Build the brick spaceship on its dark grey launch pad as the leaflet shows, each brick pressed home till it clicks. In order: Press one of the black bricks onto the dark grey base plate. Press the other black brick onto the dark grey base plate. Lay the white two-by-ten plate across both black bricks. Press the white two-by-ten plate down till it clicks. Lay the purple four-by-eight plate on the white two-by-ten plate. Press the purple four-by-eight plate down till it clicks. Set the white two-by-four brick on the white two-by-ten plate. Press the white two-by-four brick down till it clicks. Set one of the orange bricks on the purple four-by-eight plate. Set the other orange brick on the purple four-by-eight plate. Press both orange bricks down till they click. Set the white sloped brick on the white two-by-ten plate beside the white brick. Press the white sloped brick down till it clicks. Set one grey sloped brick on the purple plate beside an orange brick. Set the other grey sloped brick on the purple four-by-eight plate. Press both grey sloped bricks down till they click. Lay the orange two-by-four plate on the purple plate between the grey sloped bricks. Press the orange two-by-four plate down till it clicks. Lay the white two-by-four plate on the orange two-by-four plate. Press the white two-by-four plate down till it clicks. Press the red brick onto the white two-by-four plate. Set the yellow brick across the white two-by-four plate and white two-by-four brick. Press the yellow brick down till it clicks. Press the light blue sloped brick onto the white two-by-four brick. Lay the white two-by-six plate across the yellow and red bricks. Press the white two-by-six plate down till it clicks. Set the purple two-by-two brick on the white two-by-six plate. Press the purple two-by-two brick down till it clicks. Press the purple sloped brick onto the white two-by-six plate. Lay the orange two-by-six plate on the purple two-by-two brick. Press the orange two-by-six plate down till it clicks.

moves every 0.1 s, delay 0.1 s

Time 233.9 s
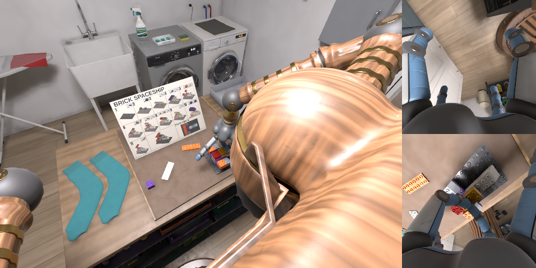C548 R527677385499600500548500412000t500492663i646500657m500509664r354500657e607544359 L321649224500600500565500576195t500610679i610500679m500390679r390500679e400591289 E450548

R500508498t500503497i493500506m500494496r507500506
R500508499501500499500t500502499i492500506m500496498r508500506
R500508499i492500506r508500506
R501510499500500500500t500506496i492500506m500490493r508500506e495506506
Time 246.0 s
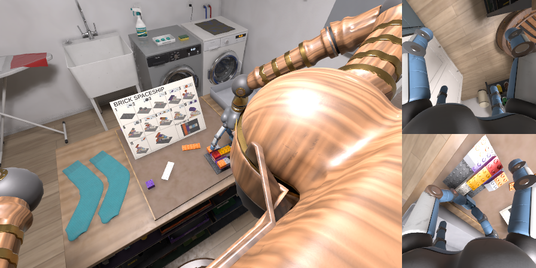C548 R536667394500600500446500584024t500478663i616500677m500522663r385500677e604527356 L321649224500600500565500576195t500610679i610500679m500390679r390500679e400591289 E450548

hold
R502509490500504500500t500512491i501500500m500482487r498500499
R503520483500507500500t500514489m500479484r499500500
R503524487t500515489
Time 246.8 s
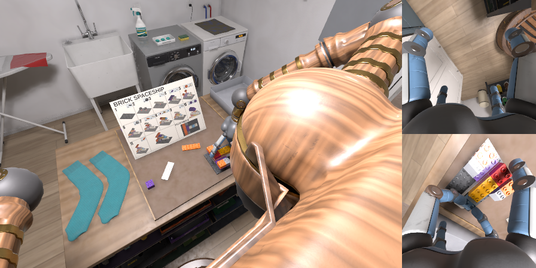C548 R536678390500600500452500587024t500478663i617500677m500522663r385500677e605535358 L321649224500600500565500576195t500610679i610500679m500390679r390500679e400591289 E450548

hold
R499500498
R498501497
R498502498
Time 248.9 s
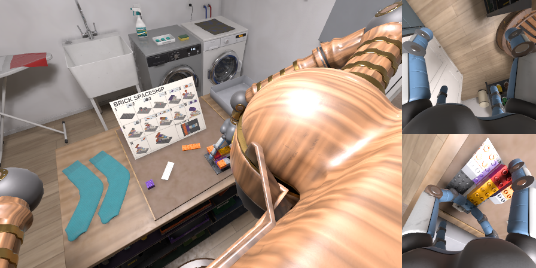C548 R536681389500600500451500587025t500478662i616500677m499523662r385500677e605538360 L321649224500600500565500576195t500610679i610500679m500390679r390500679e400591289 E450548

Rt500497500m500503500
Rt500496500i507500496m500505500r493500497
Ri517500490m501505500r481500490
Ri517500490r480500489
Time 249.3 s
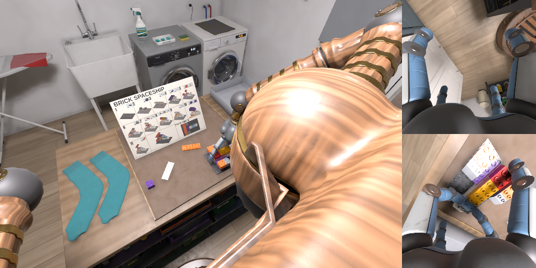C548 R536681389500600500451500587034t500473663i620500675m499526662r381500675e605538360 L321649224500600500565500576195t500610679i610500679m500390679r390500679e400591289 E450548

Rt500499500i516500489r481500487
R500497499t500499500i514500490r487500490
R497491497500499500500i511500492r491500493
R491485494500497500500t500498500i507500494m500501500r495500496e491488504
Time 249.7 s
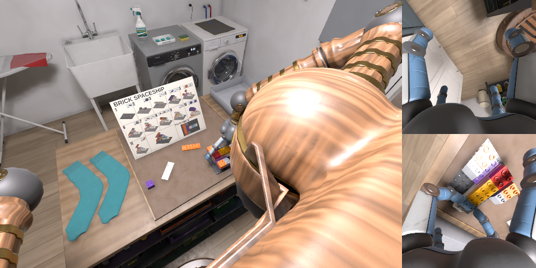C548 R536680389500600500451500587038t500472663i641500662m500529663r358500661e605537359 L321649224500600500565500576195t500610679i610500679m500390679r390500679e400591289 E450548

R479483489500493500500i503500497
R466486485500489500500t500499500r499500499
R457492484500487500500i503500497
R453497485500485500500i503500497e468506529
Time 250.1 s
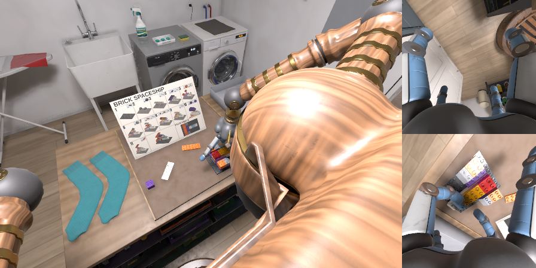C548 R524674385500600500441500580040t500470663i642500662m500530663r355500658e597534366 L321649224500600500565500576195t500610679i610500679m500390679r390500679e400591289 E450548

R452502485500485500500i503500497e462510532
R453505486500485500500i503500497e469524529
R453507486500485500500i503500497e475537526
R454510486500486500500i506500495e466534527
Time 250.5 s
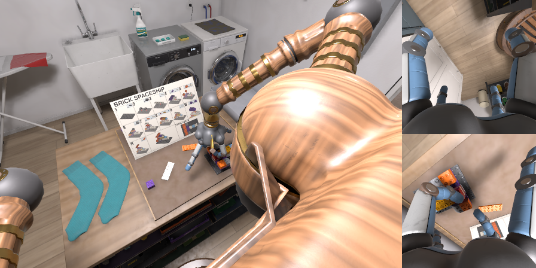C548 R503676379501600500424500564040t500470663i640500663m500530663r354500658e584544378 L322649224500600500565500576195t500610679i610500679m500390679r390500679e401591289 E450548

R454512486500486501500e458526526
R453513485500486501500i505500496e454523524
R454514484500486500500i503500497e451523522
R455514485500486500500e449522519
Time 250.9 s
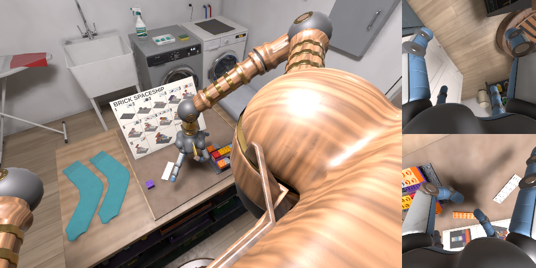C548 R482681373500600500411500546040t500470663i645500659m500530663r354500658e564553389 L322648224500600500565500576195t500610679i610500679m500390679r390500679e401591289 E450548

R456514485500487501500e451522515
R459514485501488501500e453520512
R467511488501490501500e461515508
R477507492500493501500
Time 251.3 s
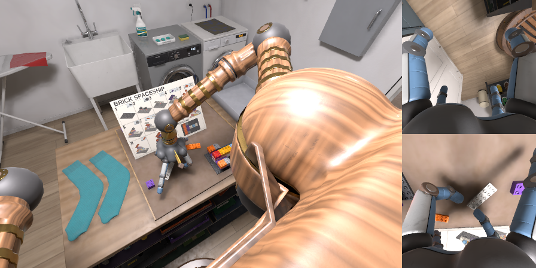C548 R464688367501600500404500528040t500470663i646500658m500530663r354500658e545561394 L322649224500600500565500576195t500610679i610500679m500390679r390500679e401591289 E450548

R488503494500496501500
hold
R501499499500500500500
hold
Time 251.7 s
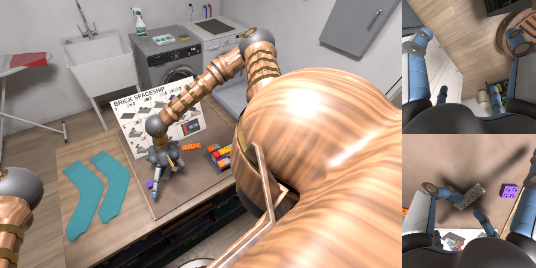C548 R459690365500600500403500523040t500470663i646500657m500530663r354500658e542563395 L322648224500600500565500576195t500610679i610500679m500390679r390500679e401591289 E450548

hold
hold
hold
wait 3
R500507499
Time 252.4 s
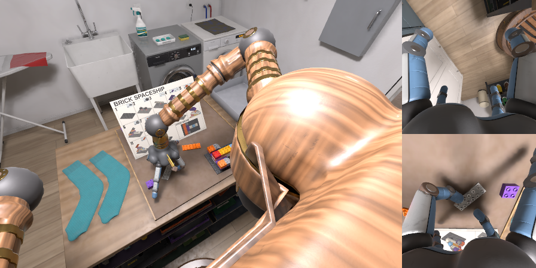C548 R459690366500600500403500523040t500470663i646500657m500530663r354500658e542563395 L322648224500600500565500576195t500610679i610500679m500390679r390500679e401591289 E450548

R500515500
R500517499
R500514499
R501507498
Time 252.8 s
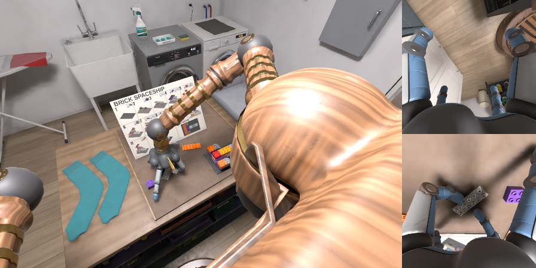C548 R459697366500600500403500523040t500470663i646500657m500530663r354500658e541568395 L322648224500600500565500576195t500610679i610500679m500390679r390500679e401591289 E450548

R501501498
hold
R500499499t500503500m500497500
Rt500508500m500492500
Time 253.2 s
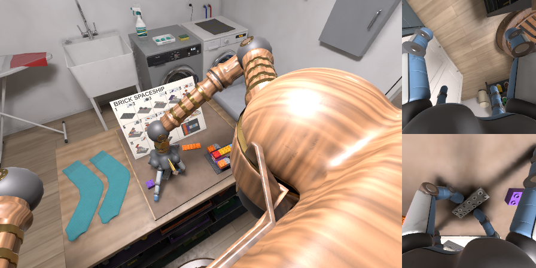C548 R459697366500600500403500523039t500471663i646500657m500529663r354500658e541569395 L322648224500600500565500576195t500610679i610500679m500390679r390500679e401591289 E450548

Rt500512500m500488500
Rt500501499m500498499
Rt500502498i496500503m500495497r504500503
Ri494500505r506500505
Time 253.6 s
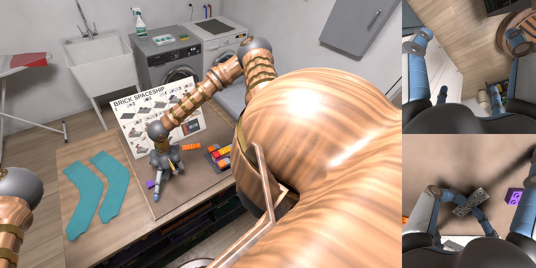C548 R459697366500600500403500523026t500477662i645500658m500523662r355500659e541569395 L322648224500600500565500576195t500610679i610500679m500390679r390500679e401591289 E450548

Rt500504499i494500505m500495498r506500505
Ri495500504r504500504
Rm500495497r503500503
Rt500504498i497500503m500494497r504500503
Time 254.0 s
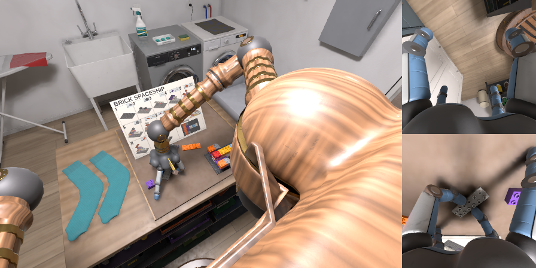C548 R459697366500600500403500523025t500478662i638500664m500522662r361500663e541569395 L322648224500600500565500576195t500610679i610500679m500390679r390500679e401591289 E450548

Rt500504497i496500503m500493496r500500499
Rt500505497m500492495r500500499
Ri498500501m500491495r503500502
R500499499t500506496i496500502m500491494r506500504
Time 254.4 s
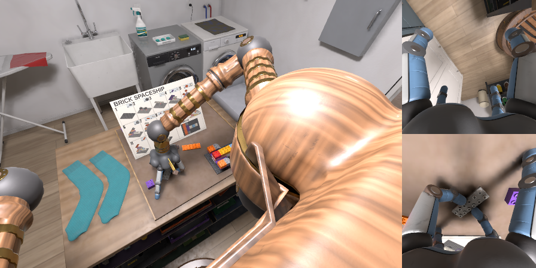C548 R459697366500600500403500523025t500478662i635500666m500522662r363500665e541569395 L322648224500600500565500576195t500610679i610500679m500390679r390500679e401591289 E450548

R503492499500501500500
R508483501500503500500t500507495i495500503m500489493r505500503e508487500
R521476504500508500500e522479497 Le500499500
R533473507501512500500t500508495i497500502m500487492r503500503e535477493
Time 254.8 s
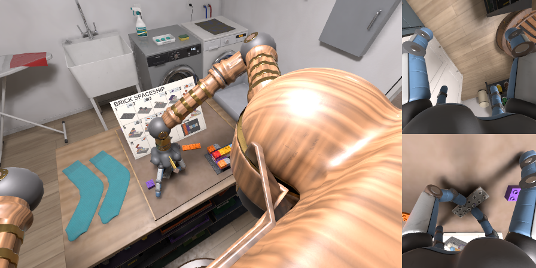C548 R464691367500600500404500529025t500478662i630500669m500522662r369500669e547563394 L322649224500600500565500576195t500610679i610500679m500390679r390500679e401591289 E450548

R541474510500514500500t500509494i497500502m500487491r503500503e544477489
R543476512500515500500i496500503m500486491r504500503e546477486
R544478512500516500500t500510493m500485490r502500501e546477483
R545481512500516500500t500511493i496500502e544478480
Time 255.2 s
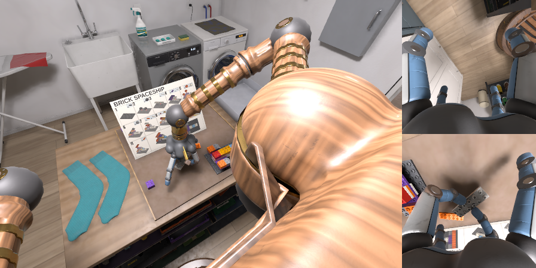C548 R482681373500600500414499550025t500478663i627500671m500522663r373500672e568552387 L322649224500600500565500576195t500610679i610500679m500390679r390500679e401591289 E450548

R546482513500517500500t500511492i497500502m500484489r502500501
R547484512500517499500i497500502m500483488r503500502
R548488511500518499500
R548492509500518500500t500512491i497500502m500481487r503500502e539487471
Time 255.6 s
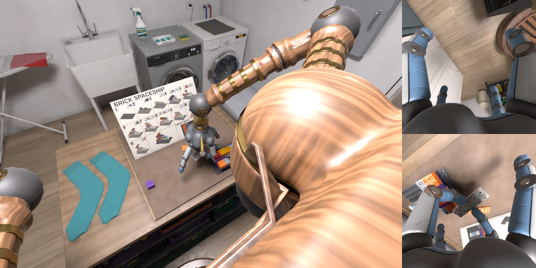C548 R503674379500600500430500571025t500478663i623500674m500522663r375500673e589544375 L322649224500600500565500576195t500610679i610500679m500390679r390500679e401591289 E450548

R548497508500518500500e535490471
R545501508500517500500t500513490i498500501m500480485e529495474
R533506506500512500500
R519509502500507499500t500514489i498500501m500479484r502500501
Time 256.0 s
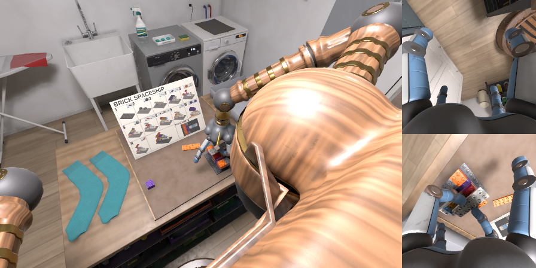C548 R521675383499600500449499586025t500478663i621500675m500522663r377500674e603541363 L321649224500600500565500576195t500610679i610500679m500390679r390500679e400591289 E450548

R508507500500503499500
Ri497500501
hold
Rr502500501
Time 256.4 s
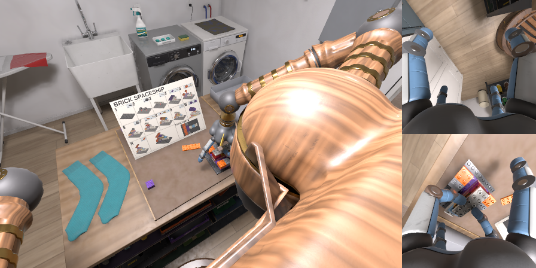C548 R524677383500600500452500587025t500478663i618500676m500522663r378500675e604542362 L321649224500600500565500576195t500610679i610500679m500390679r390500679e400591289 E450548

Ri498500501
hold
R501501499
R500503499
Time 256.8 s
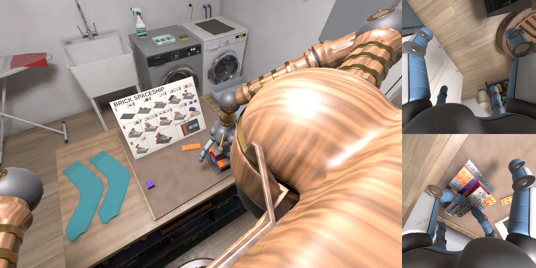C548 R524677383500600500451500587025t500478663i616500677m500522663r380500676e604542363 L321649224500600500565500576195t500610679i610500679m500390679r390500679e400591289 E450548

R500504498
R500504498
R500503498
hold
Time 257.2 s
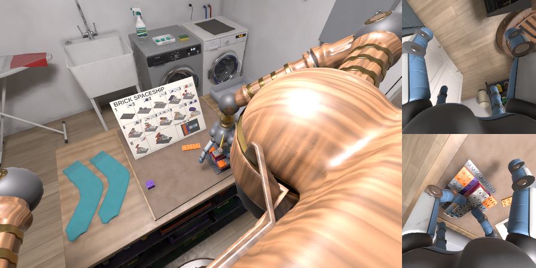C548 R524679383500600500451500587025t500478663i616500677m500522663r380500676e604544363 L321649224500600500565500576195t500610679i610500679m500390679r390500679e400591289 E450548

R500501498
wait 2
R500500498
R500499498t500510493m500484489r501500500
Rt500504498m500494497
Rt500499500m500501500r499500500
Rt500498500r499500500
Rt500497500m500502500
R500499499t500497500m500503500
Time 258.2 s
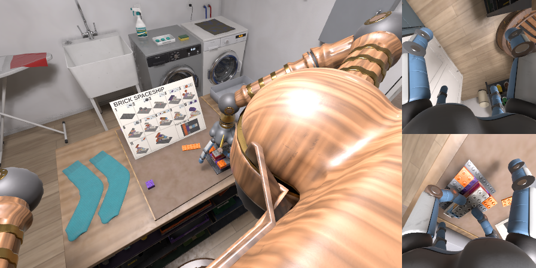C548 R524679383500600500451500587027t500477663i616500677m500523663r380500676e604544363 L321649224500600500565500576195t500610679i610500679m500390679r390500679e400591289 E450548

Rt500496500m500505500
Ri511500494r491500494
Ri517500491r483500489
Ri523500486r480500487
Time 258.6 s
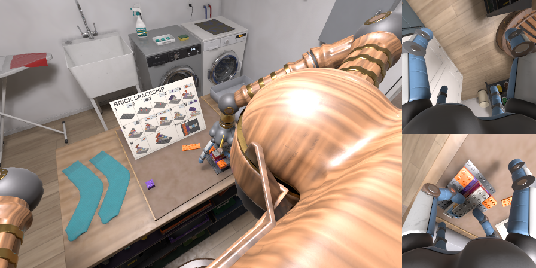C548 R524679383500600500451500587035t500472663i621500675m500527663r376500673e604544363 L321649224500600500565500576195t500610679i610500679m500390679r390500679e400591289 E450548

R500498498i516500489r484500489
R500493498i511500492r491500492
R500489499t500503500i507500494m500497500r495500495
R500491499t500505500m500495500
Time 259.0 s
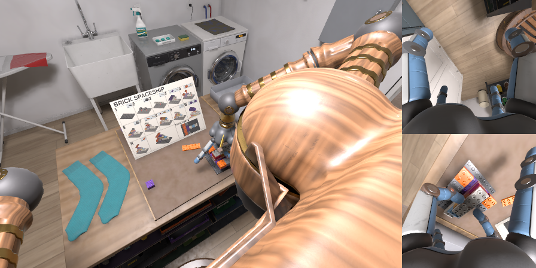C548 R523677383500600500451500587036t500472663i641500662m500528663r359500662e604542362 L321649224500600500565500576195t500610679i610500679m500390679r390500679e400591289 E450548

Rt500505500r495500495
R501498499t500505500m500495500
Rt500505500m500495500
R500498499t500505500m500495500
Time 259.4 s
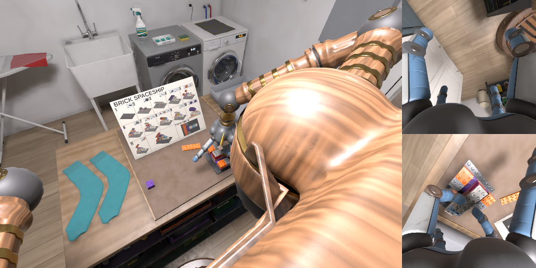C548 R524675383500600500451500587024t500479663i645500658m500522663r360500663e604542362 L321649224500600500565500576195t500610679i610500679m500390679r390500679e400591289 E450548

Rt500505500m500495500
R500498498t500505500m500495500
R500498498t500505500m500495500
R500498499t500505500m500494500
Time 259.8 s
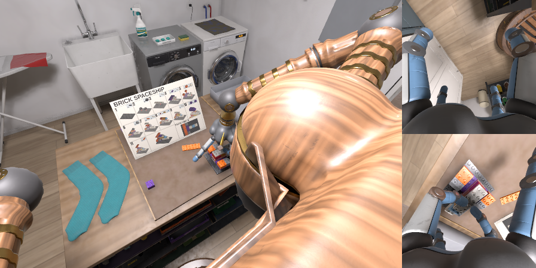C548 R524675383500600500451500587011t500485663i646500658m500516663r360500663e604541362 L321649224500600500565500576195t500610679i610500679m500390679r390500679e400591289 E450548

Rt500505500m500494500
Rt500505500m500494499
Rt500505500m500494499
R500502498t500501499m500497498r495500495
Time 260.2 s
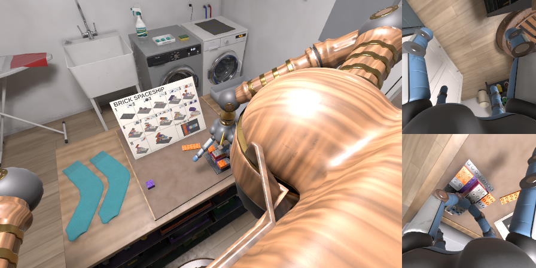C548 R523675383500600500451500587000t500492663i646500658m500510663r360500663e604541362 L321649224500600500565500576195t500610679i610500679m500390679r390500679e400591289 E450548

R500506498t500506495i497500502m500490493r497500498
R500508499t500503497i490500508m500494496r505500504
R500509499t500502499i492500506m500497498
R500510498i492500506r504500503e496508506
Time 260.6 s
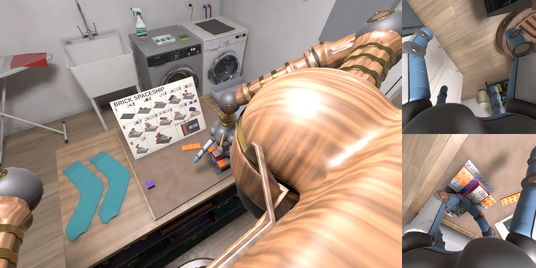C548 R523677383500600500451500587000t500493661i640500663m500507661r361500664e604544363 L321649224500600500565500576195t500610679i610500679m500390679r390500679e400591289 E450548

R501514498t500506497i493500505m500491494
R501516499t500510493i492500505m500483488r502500501
R500517499t500512492i492500505m500480486r506500504
R500516499i492500505r508500505
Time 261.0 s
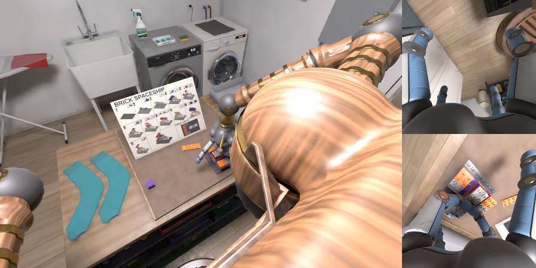C548 R524679384500600501451499587000t500494659i630500669m500507659r365500667e604545365 L321649224500600500565500576195t500610679i610500679m500390679r390500679e401591291 E450548

Ri492500505r508500505
Ri491500505r508500505
Rt500500505i521500485m500500505r482500487
R501513499i524500483
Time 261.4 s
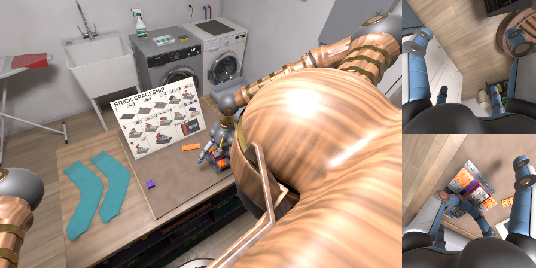C548 R523679384500600500451500587000t500494658i621500675m500507658r374500672e603545365 L321649225500600500565500576195t500610679i610500679m500390679r390500679e401591291 E450548

R501504499
R500494498t500492504m500507504
R496488496500498500500t500487502m500512502
R489484493500494500500t500488498m500516500
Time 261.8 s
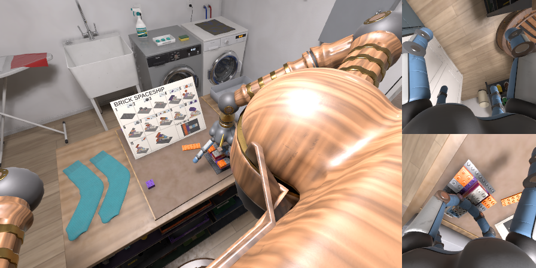C548 R523677383500600500451500587002t500489663i645500658m500511662r354500658e604543363 L321649224500600500565500576195t500610679i610500679m500390679r390500679e401591289 E450548

R475486487501486500500t500483500m500517500e481491515
R461492482501479500500t500488501m500512501e469498526
R453499479500475500500e460506533
R451504478499473500500e456511534
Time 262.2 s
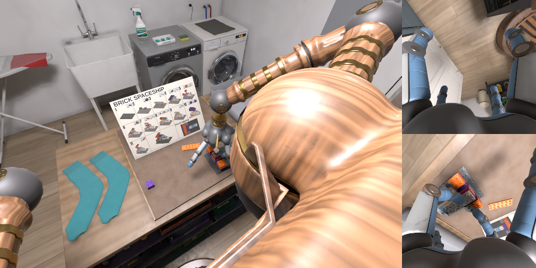C548 R510673378500600501431499573038t500471663i646500658m500529663r354500658e591541373 L321649224500600500565500576195t500610679i610500679m500390679r390500679e400591290 E450548

R451507478500473500500e450514534
R451508478500473500500
R451508477500473500500
R452509477500473500500
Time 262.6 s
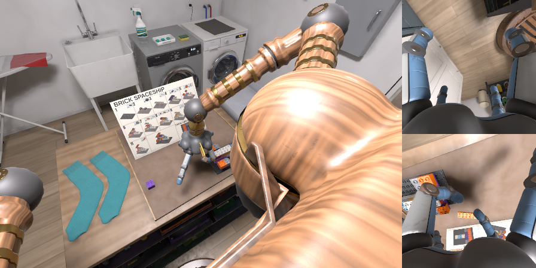C548 R488677368500600500407500538040t500470663i646500658m500530663r354500658e569548386 L322649224500600500565500576195t500610679i610500679m500390679r390500679e401591289 E450548

R451510477500473501500e441515521
R451510478500474501500e439513517
R452509478500474500500e438514513
R452509478500473500500e438513509
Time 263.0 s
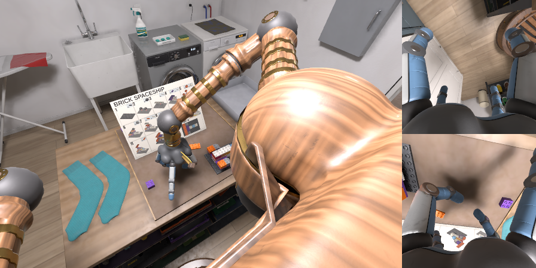C548 R467681359500600500400500497040t500470663i646500658m500530663r354500658e542553394 L322649224500600500565500576195t500610679i610500679m500390679r390500679e401591289 E450548

R452510478500474501500e440512505
R454509479500475501500
R463507483500480500500
R475505487500486500500
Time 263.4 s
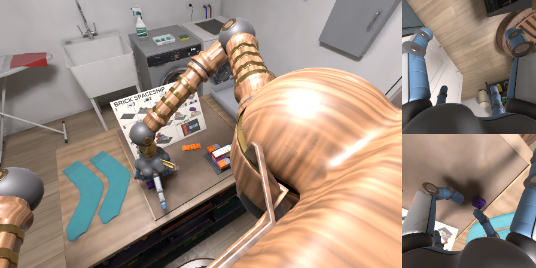C548 R446686350501600500409500458040t500470663i646500658m500530663r354500658e518558395 L322649224500600500565500576195t500610679i610500679m500390679r390500679e401591289 E450548

R488502492500493501500
hold
R501499499500500501500
hold
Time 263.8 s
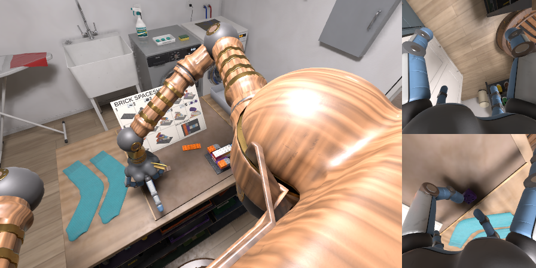C548 R441687347500600500413500450040t500470663i646500658m500530663r354500658e515559395 L322649224500600500565500576195t500610679i610500679m500390679r390500679e401591289 E450548

R500501499
R500507499
R501513499500499500500
R501516498
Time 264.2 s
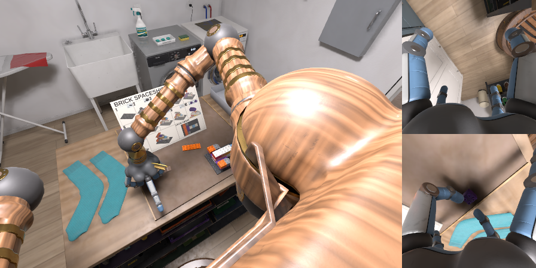C548 R441689348500600500413500450040t500470663i646500658m500530663r354500658e515562395 L322649224500600500565500576195t500610679i610500679m500390679r390500679e401591289 E450548

R500515499e493512499
R500508499
hold
hold
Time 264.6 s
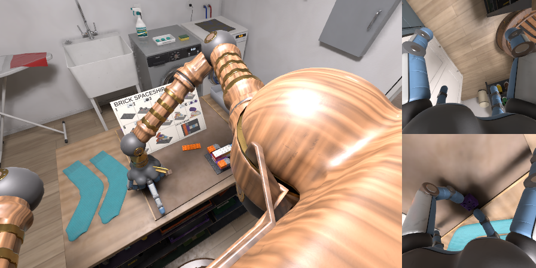C548 R441694348500600500414500449040t500470663i646500658m500530663r354500658e514565394 L322649224500600500565500576195t500610679i610500679m500390679r390500679e401591289 E450548

Rt500503500m500497500
Rt500509500m500492500
Rt500512500m500488500
Rt500501499m500498499
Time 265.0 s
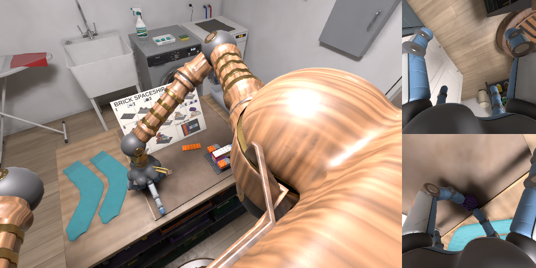C548 R441694348500600500414500449029t500476663i646500658m499525663r354500658e514565395 L322649224500600500565500576195t500610679i610500679m500390679r390500679e401591289 E450548

Rt500503497i497500503m500494496r503500503
Ri493500506r505500504
Rt500505498i492500506m500493497r506500505
Rt500505498i493500506m500492496r506500505
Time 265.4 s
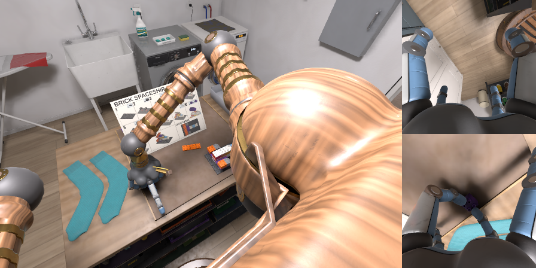C548 R441694348500600500414500449025t500478662i641500661m500523662r358500661e514565395 L322649224500600500565500576195t500610679i610500679m500390679r390500679e401591289 E450548

Rt500506497i492500506m500491495r508500506
Ri492500506r508500506
Rt500507496i496500503m500489494r507500505
Ri496500503m500489493r506500504
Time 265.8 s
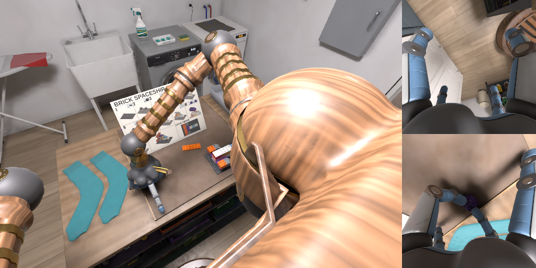C548 R441694348500600500414500449025t500478663i632500669m500523663r366500667e514565395 L322649224500600500565500576195t500610679i610500679m500390679r390500679e401591289 E450548

Ri496500502m500488492r506500504
Rt500508495i497500502m500487492r506500503
Ri497500502m500486491r505500503
R501499499i495500503r505500503
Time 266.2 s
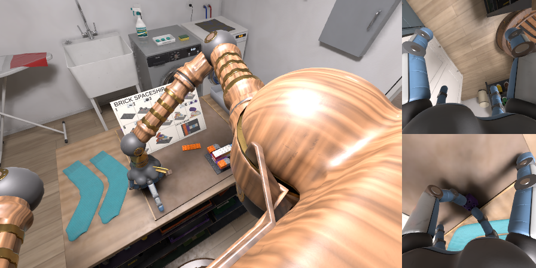C548 R441694348500600500414500449025t500478663i629500671m500523663r374500672e514565395 L322649224500600500565500576195t500610679i610500679m500390679r390500679e401591289 E450548

R504493500i496500502r506500503
R509487503
R522484508t500509494i497500501
R535484513i496500502m500487492r504500501e534480501
